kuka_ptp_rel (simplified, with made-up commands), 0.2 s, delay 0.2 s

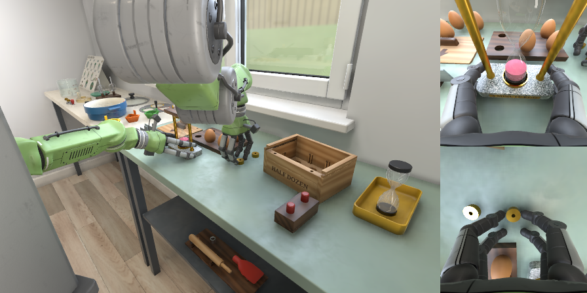R joints -3 -9 52 49 144 112 -2, 501 -176 17, 0 0 -100, -85 53 0, 26, tips 19 -21 147, 18 21 147, -18 20 147, -18 -20 147. L joints -9 -12 -1 93 60 -31 39, 533 39 30, 77 -47 -42, -52 -85 0, 102, tips 18 63 149, 18 -55 151, -18 -73 146, -18 79 144. Torso joints 824. Base. Camera -190 -322 390, 87 25 -43, 26 -96 -4

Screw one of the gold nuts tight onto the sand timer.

R: GRIP(5.6)
R: SET_thumb({thumb_x 0.0, thumb_y 5.7, thumb_z -3.3})
R: SET_index({index_x 0.0, index_y -9.2, index_z -3.3})
R: SET_middle({middle_x 0.0, middle_y -9.0, middle_z -3.6})
R: SET_ring({ring_x 0.0, ring_y 8.5, ring_z -3.7})
L: GRIP(86.8)
